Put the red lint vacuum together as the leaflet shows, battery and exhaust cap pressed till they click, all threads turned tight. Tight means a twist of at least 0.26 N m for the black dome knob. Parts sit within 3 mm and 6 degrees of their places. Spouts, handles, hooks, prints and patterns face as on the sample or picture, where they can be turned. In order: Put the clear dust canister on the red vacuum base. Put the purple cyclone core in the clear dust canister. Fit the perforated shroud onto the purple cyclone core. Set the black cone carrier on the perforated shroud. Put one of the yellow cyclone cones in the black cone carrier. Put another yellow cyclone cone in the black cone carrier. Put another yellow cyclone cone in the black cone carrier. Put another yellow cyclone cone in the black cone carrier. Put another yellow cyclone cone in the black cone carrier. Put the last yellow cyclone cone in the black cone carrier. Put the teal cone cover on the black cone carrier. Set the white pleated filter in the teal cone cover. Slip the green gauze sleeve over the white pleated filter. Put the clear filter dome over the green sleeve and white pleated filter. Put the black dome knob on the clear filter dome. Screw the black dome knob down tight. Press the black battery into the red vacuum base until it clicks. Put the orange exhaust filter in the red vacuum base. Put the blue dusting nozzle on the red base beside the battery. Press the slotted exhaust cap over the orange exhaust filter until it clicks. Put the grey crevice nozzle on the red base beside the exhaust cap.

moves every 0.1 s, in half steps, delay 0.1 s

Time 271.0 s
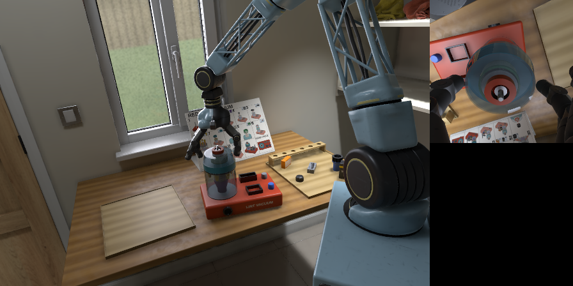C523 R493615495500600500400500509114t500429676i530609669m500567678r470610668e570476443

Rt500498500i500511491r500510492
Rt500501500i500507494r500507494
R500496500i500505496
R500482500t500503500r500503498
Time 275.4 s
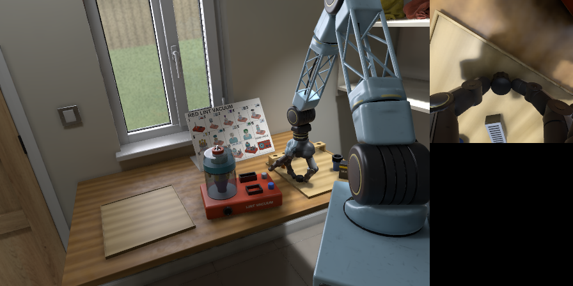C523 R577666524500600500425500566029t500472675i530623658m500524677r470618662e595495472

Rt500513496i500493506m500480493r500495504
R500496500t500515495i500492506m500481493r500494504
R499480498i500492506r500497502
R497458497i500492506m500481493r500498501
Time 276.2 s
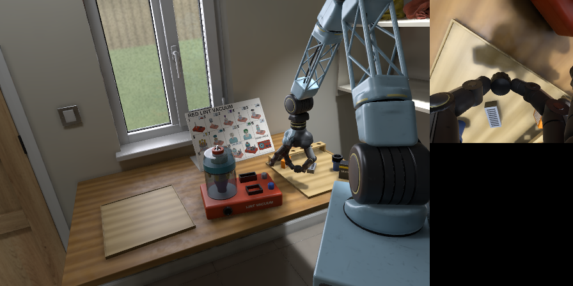C523 R572649522500600501421500562026t500473675i530605672m500523677r470603673e596485460

R439410478497480499500
R437410479497478499500i500495502
R437410479498478501500i500495502
R437408479500480500500i500495502
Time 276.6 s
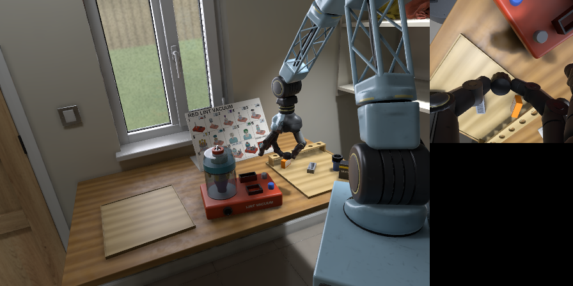C523 R560632518501600500414500550026t500473675i530599674m500523677r470602674e593478449

R437410479500480500500
R434412478498478501500
R430420477498476501500
R425428477498476501500
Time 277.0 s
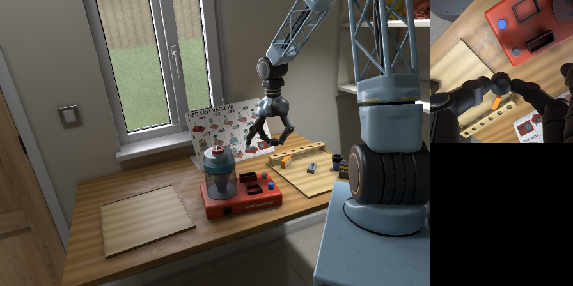C523 R547614513500600501407500536026t500473675i530596676m500523677r470602674e589471435

R419440473498474501500
R414448471500472500500
R409460469500470500500e486498493
R404470467498468501500
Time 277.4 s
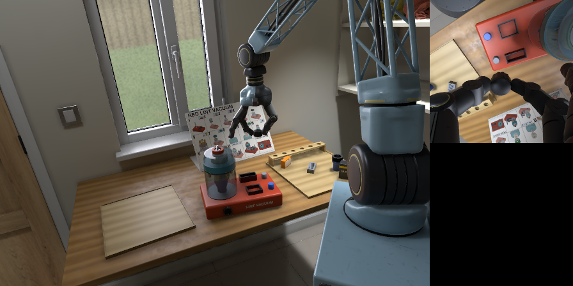C523 R530601508501600501402500518026t500473675i530596676m500523677r470602674e585468428

R399480466498466501500
R397486465500466500500
R406494468500470500500
R424502473498474501500
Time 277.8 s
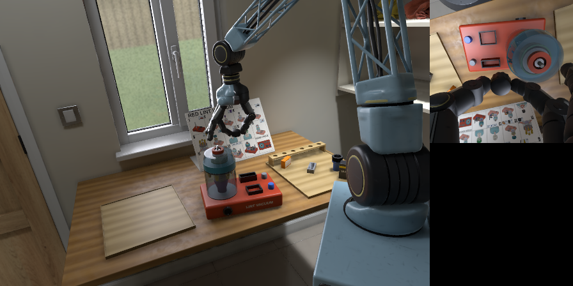C523 R506597500501600501400501491026t500473675i530596676m500523677r470602674e579470431

R453514485499484503500
R479524491
R495518498
R500508500
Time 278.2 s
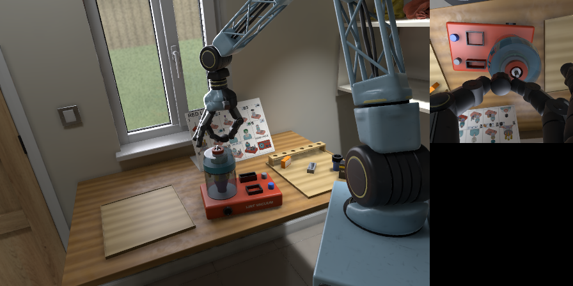C523 R500600498500600500401500484026t500473675i530596676m500523677r470602674e577471435

hold
hold
R487500495
R472500490
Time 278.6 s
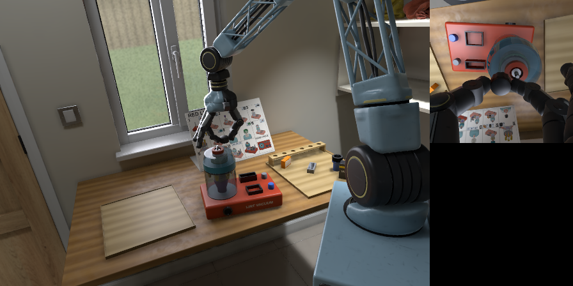C523 R500601498500600500401500484026t500473675i530596676m500523677r470602674e577472435

R464500487
R471502488
R484504494
R495506498500498500500
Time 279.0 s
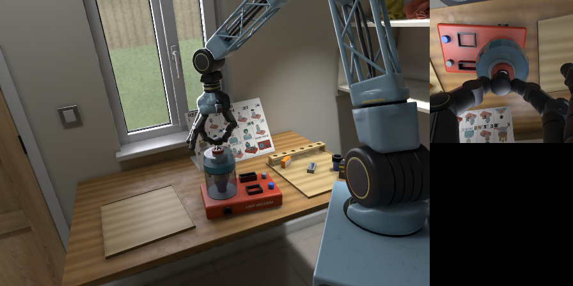C523 R493601495500600500401500484026t500473675i530596676m500523677r470602674e574473437

R500508500
R500508500
R500508500
R501508502
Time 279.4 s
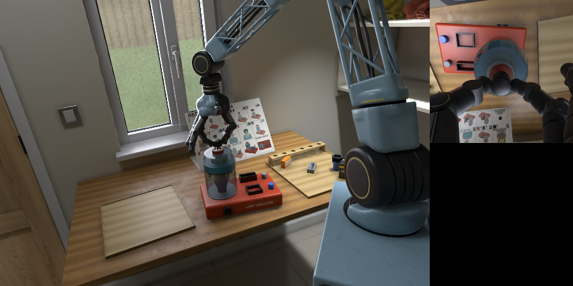C523 R493603495500600500401500483026t500473675i530596676m500523677r470602674e574473438

hold
R500502500
hold
hold
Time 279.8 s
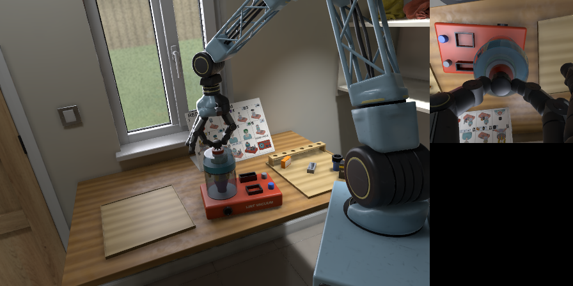C523 R493604495500600500401500483026t500473675i530596676m500523677r470602674e574473439

R500508500
R500512500
R500510500
hold
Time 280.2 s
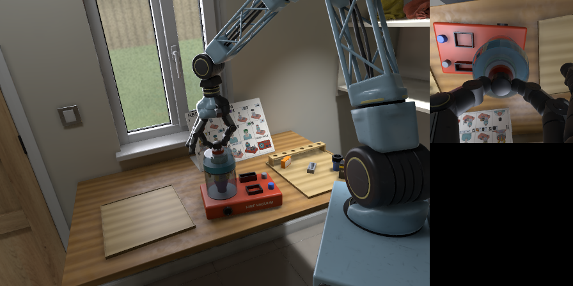C523 R493605496500600500401500483026t500473675i530595676m500523677r470602674e573474439

hold
R502502499500512500500
R501504497500528500500e497500499
R501504497500556500500
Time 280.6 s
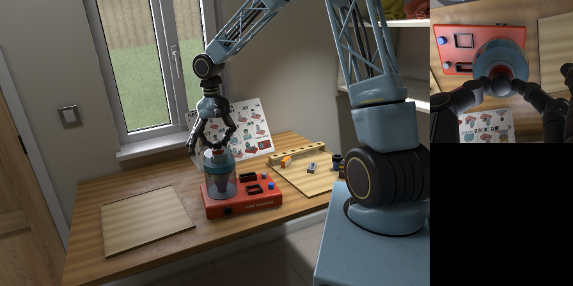C523 R493605496500600500401500489026t500473675i530595676m500523677r470602674e573474439

R502504499498580501500
R501502497498592501500
R502502499500596500500
R500504500500596500500
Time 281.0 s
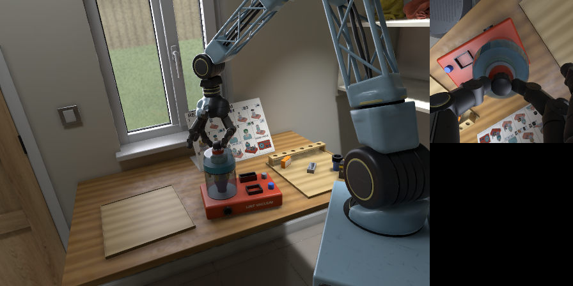C523 R493605496500600500410500543026t500474675i530595676m500524677r470602674e571473437

R499502498500596500500e485498489
R502502499498594501500
R502504499498592501500
R501502497500592500500
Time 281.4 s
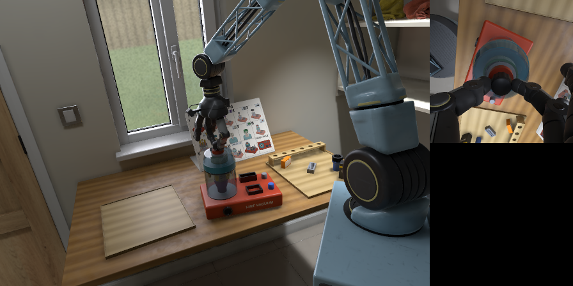C523 R493605496500600500457500590026t500474675i530595676m500524677r470602674e567472433

R501502497500592500500
R501502497498592501500
R502502499498592501500
R502502499500592500500
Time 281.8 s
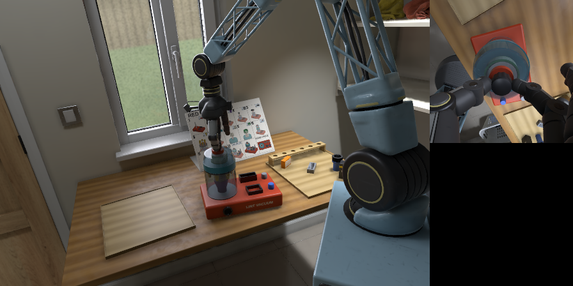C523 R493605496500600500521500598026t500474675i530596676m500524677r470602674e564471430

R501502497500590500500e491500493
R501502497498590501500
R502502499498592501500
R501502497498592501500
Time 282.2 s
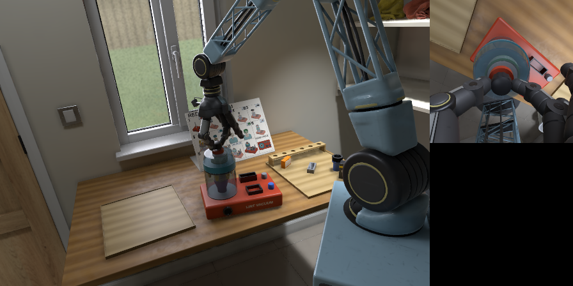C523 R493605496499600500581501558026t500474675i530596676m500524677r470602674e561471427

R501502497500592500500
R499502498500590500500
R499502498498590501500
R499502498498590501500
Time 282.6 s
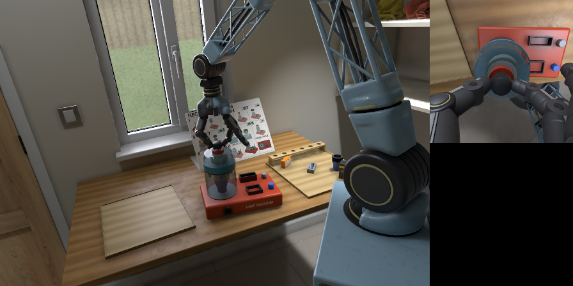C523 R493605496499600500600501497026t500474675i530595676m500524677r470602674e558471425

R499502498498566501500
R499502498500530500500
hold
hold
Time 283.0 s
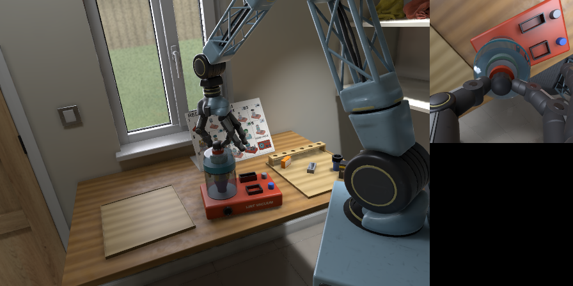C523 R493605496499600500595501468026t500474675i530595676m500524677r470602674e557471424

R500500500
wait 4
R499502498500502500500t500507498m500490497r500503498
R499502498500506500500t500499500m500499500r500501500
Rm500501500
Rt500499500
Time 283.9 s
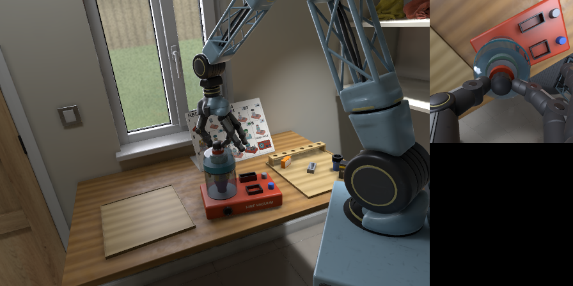C523 R493605495500600500594500466029t500472676i530595676m500525677r470601674e557471423

Rm500501500
R499502498500494500500t500499500i500502499m500501500
R499502498500464500500t500495500i500505497m500505500r500504498
R500502500500430500500t500494500m500505500
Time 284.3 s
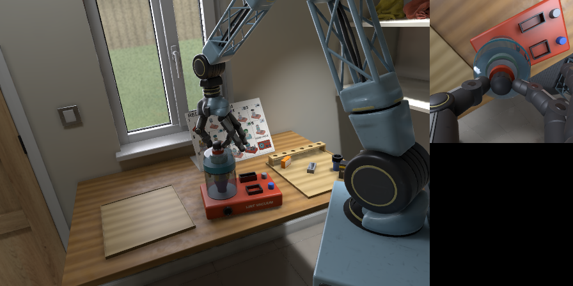C523 R493605495500600500595500470031t500471676i530596675m500526677r470602674e557471424

R501500502500412500500t500496500i500507497m500504500r500505497
R501500502500408500500i500515492r500508494
R500500500502410499500i500518489r500515489
R499500498502410499500i500516489r500511492
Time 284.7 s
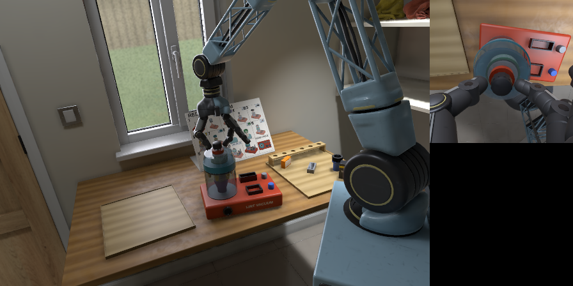C523 R493606495500600500595500532040t500467676i530608669m500531677r470607671e558471425

R499498498500410500500i500512491r500509493e516500513
R502498499500410500500i500507494r500505496
R503500501500410500500i500504496r500505496
R500500500500410500500r500506495
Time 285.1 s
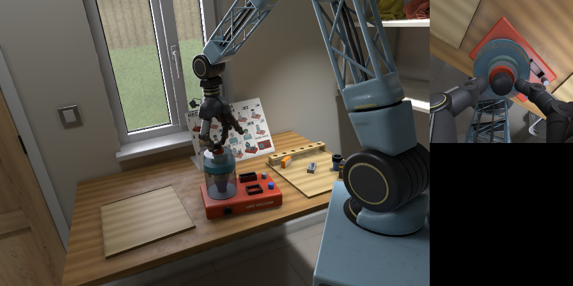C523 R493605495500600500556500583040t500467676i530622659m500531678r470616665e561471428

R500500500500410500500i500503497
R500500500500410500500i500503497r500505496
R500500500500410500500i500503497r500505496e516504517
R500500500500410500500r500505496
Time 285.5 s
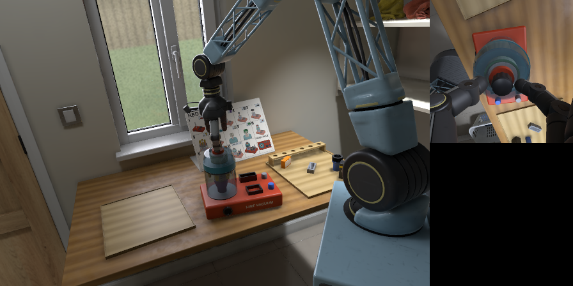C523 R493605495500600500494500600040t500467676i530619662m500531678r470621661e563471430

R501500502502410499500i500506494r500503497
R499500498502410499500
R499500498500408500500
R502500499500410500500e519504520
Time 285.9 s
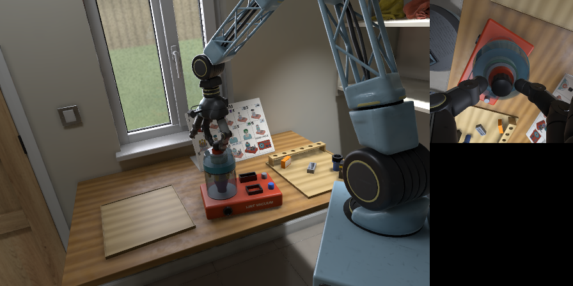C523 R493606495500600500428500569040t500467676i530619662m500531678r470624657e567472433

R501500502500410500500
R500500500500408500500
R500500500500406500500
R500500500502406499500
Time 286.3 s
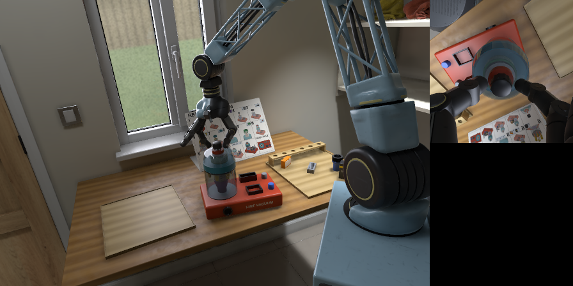C523 R493606495500600500402500518040t500467676i530619662m500531678r470625657e570473437

R500500500502406499500
R500500500500406500500e524510527
R500500500500406500500
R503500501500406500500
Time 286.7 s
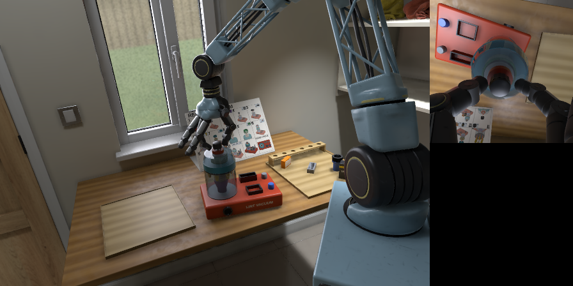C523 R493606495500600500413500451040t500467676i530619662m500531678r470625657e574474441

R499500498500406500500
R500500500502404499500e527516534
R501500502502402499500
R500500500500400500500
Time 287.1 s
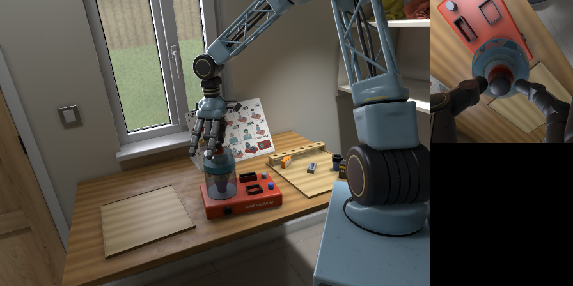C523 R493605495500600501473500404040t500467676i530619662m500531678r470625657e582477448

R499500498500402500500
R500500500500402500500
R500500500500416500500
R500500500500454500500
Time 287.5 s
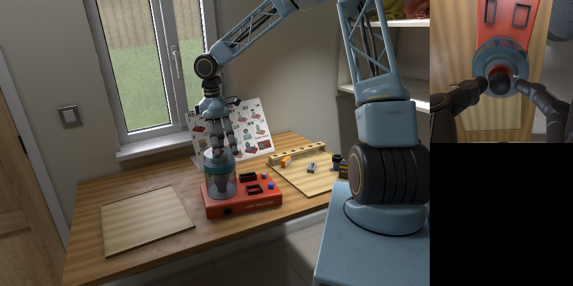C523 R493605495500600500534500406040t500467676i530619662m500531678r470625657e587481454

R499500498500486500500
R499500498
hold
R501500502500502500500t500502500m500498500
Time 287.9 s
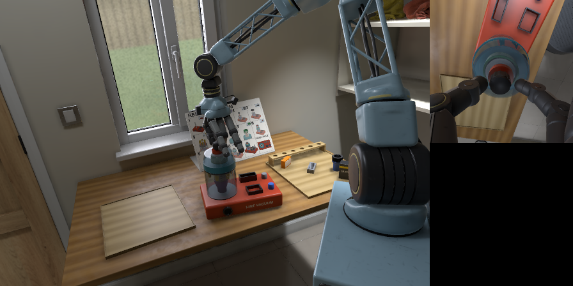C523 R493606495499600500546500411040t500467676i530619662m500531678r470625657e589483457

R501500502500504500500t500506500m500495500
R502502504t500509500m500492500
R502502504500504500500t500510500m500490500
Rt500503499i500505495m500496499r500499501
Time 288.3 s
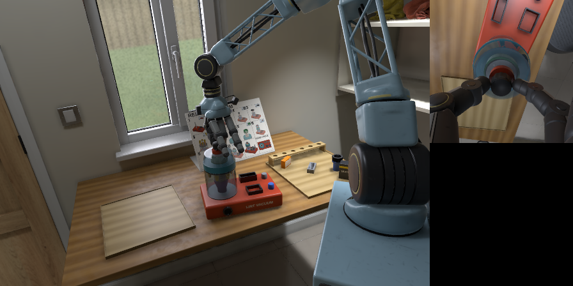C523 R493606496500600500545500410030t500472676i530619662m500526678r470625657e589483457

Rt500506498i500502498m500489496r500494505
R502500499500514500500t500511495i500498501m500481492r500493506
R500500500500552500500t500512495i500495504m500480492r500493506e484486478
R500500500500586500500t500514496i500495504m500479493r500492506
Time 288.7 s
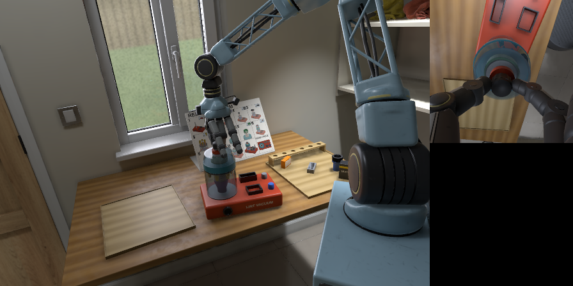C523 R493606496500600500529500404026t500474675i530613666m500524677r470619662e587481455

R500498500500600500500t500513496i500496502r500492506
R500498500500598500500i500497502r500492506
R500498500500598500500r500492505
R500498500500598500500i500494504r500492505e472486470
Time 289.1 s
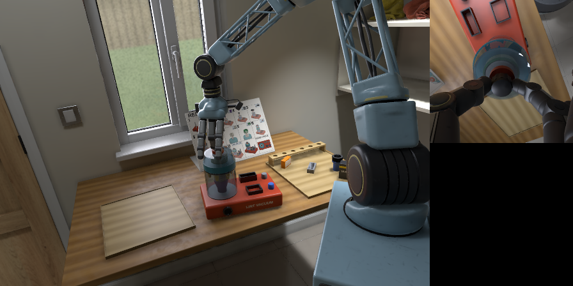C523 R493606496500600500468500405026t500474675i530609669m500524677r470611668e581478449

R500500500500598500500i500496503r500492505
R501500502498596501500r500492504
R501498502500596500500
R501498502500594500500i500502499m500479492r500496502
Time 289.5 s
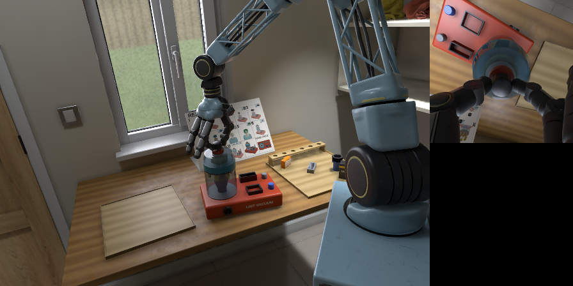C523 R493606496500600500410500457026t500474675i530606672m500524678r470600674e574474441

R501500502500594500500r500495502
R501500502500594500500
R501498502500594500500e485496485
R501498502500592500500
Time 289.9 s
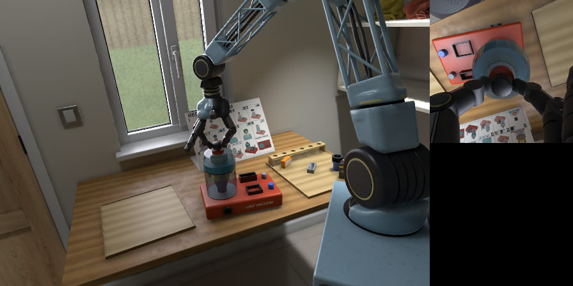C523 R493606495500600500403500523026t500474675i530606671m500524677r470595676e570473437

R502498504500592500500
R502498504500594500500
R502498504500594500500
R503500503498592501500
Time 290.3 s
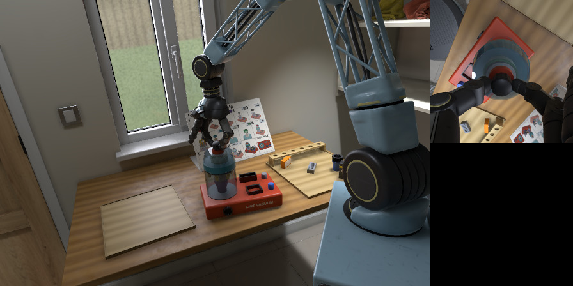C523 R493606496500600500432500574026t500474675i530606671m500524677r470595676e567472434

R503500503500592500500
R503498503500592500500
R503498503500590500500e492498490
R503498503500588500500
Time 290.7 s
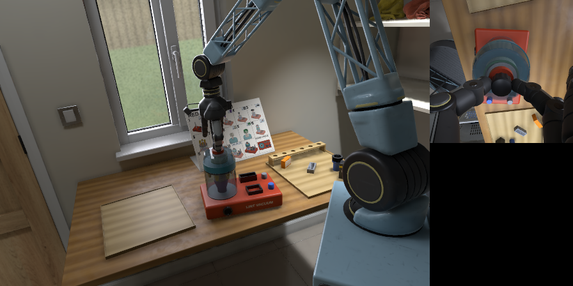C523 R493606496500600500493500600026t500474675i530606671m500524677r470595676e564472431

R503498501500588500500
R503498501500590500500
R503498501500590500500
R503498501500590500500
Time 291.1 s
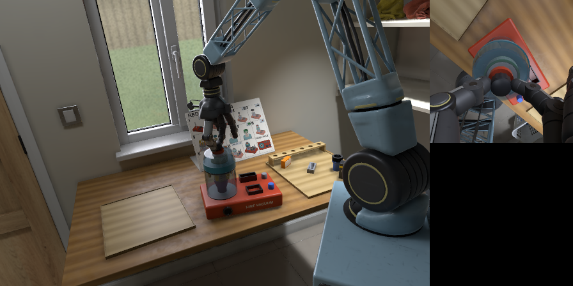C523 R493606496500600500554500584026t500473676i530606671m500523677r470595676e561471429

R503498501500590500500
R503498501500590500500
R503498501498588501500e493500494
R503498501498588501500
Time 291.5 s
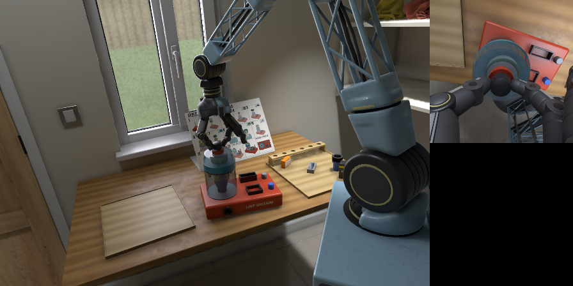C523 R493606496500600500594500534026t500473676i530606672m500523677r470595676e559471426

R503498501500582500500
R500498500500550500500
R501498502500518500500
hold
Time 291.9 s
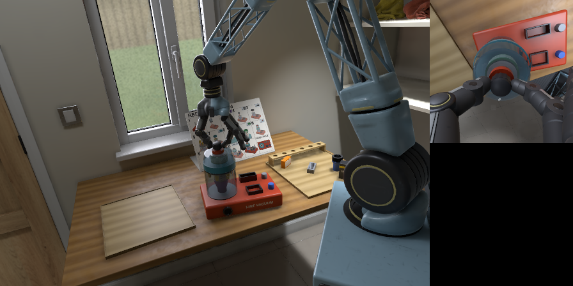C523 R493606496499600500599501488026t500473676i530606672m500523677r470595676e557471424

hold
R500500500500500500500
hold
hold
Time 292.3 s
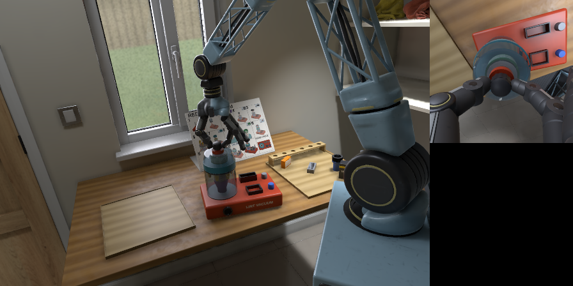C523 R493606496499600500599501487026t500473676i530606672m500523677r470595676e557471424

hold
R501498502500500500500t500512496m500485495
R501498502500502500500t500504499i500501500m500494499
Rt500499500m500501500
hold
Rt500499500i500501500
